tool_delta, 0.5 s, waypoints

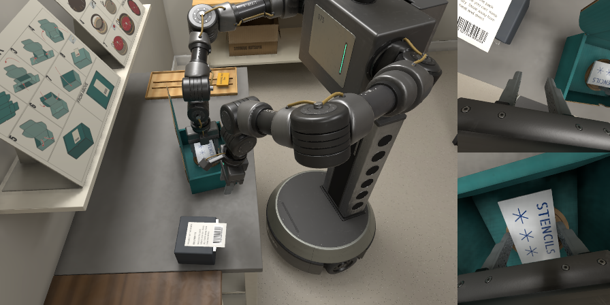R -141 916 837, 0 100 0, 97 0 24, 73. L -56 801 594, -22 98 3, -24 -8 97, 40. Base. Camera 943, -4 74 67, 100 6 0

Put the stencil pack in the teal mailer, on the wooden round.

R501501505500500500497 L500500500 B500500500
